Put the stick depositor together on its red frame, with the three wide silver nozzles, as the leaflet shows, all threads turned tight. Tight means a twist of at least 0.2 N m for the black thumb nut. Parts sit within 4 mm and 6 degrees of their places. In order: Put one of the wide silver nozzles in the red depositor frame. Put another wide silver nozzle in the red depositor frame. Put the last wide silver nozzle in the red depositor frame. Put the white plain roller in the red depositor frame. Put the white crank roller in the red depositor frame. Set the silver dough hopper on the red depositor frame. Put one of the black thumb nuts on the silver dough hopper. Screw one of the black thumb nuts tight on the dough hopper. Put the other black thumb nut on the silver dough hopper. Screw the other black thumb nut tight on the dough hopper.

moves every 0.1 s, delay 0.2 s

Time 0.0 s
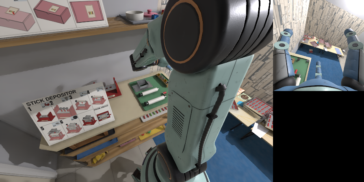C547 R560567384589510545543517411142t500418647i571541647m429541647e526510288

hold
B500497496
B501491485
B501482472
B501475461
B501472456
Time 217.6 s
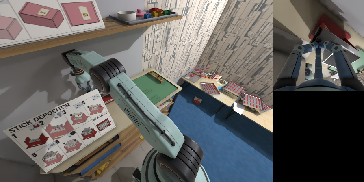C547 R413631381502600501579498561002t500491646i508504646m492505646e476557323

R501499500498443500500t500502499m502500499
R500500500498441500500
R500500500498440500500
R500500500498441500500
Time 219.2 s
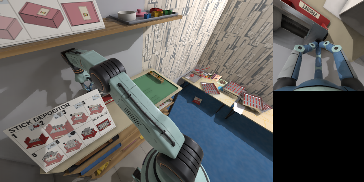C547 R413629381502600501426502433003t500490647i508505647m492505646e477556323

R500500500498440500500
R500500500499445500500
R500500500499466500500
R500500500500488500500
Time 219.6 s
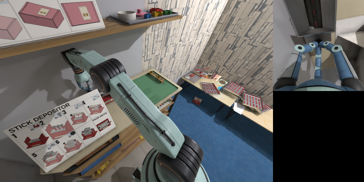C547 R413629381502600501507501400003t500490647i508505647m492505646e476556323

hold
hold
R500507499
R500512499500504500500
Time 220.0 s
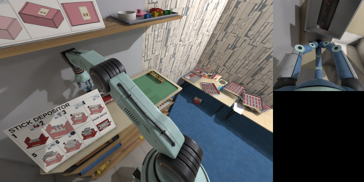C547 R413629381502600502537501407003t500490647i508505647m491505646e477556323

R500509500500525500500
R500508500501548500500
R500508500501558500500
R500508500501560500500
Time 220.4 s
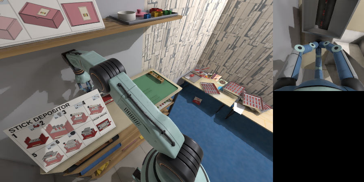C547 R413631381502600502521501402003t500491646i508505647m492505646e476556323

R500508501501559499500m500500501
R500508501501560499500
R500508501501561500500
R500508501501560500500
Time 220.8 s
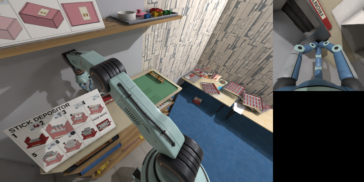C547 R413631381502600502439502421002t500491646i508504646m492505646e476556323

R500508501501560499500t500499500
R501508501501560499500
R501508501502560499500m499500501
R501508501501560499500i499502500
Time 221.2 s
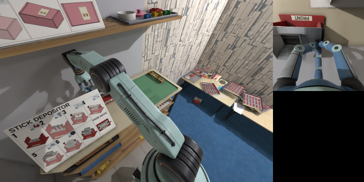C547 R413631381501600501401501488002t500491647i509504646m492505646e476556323

R501508501501560499500
R501508501501560499500t500499501i499503501m498499501
R501508501501560499500m497499501
R501508501501560499500m496499501
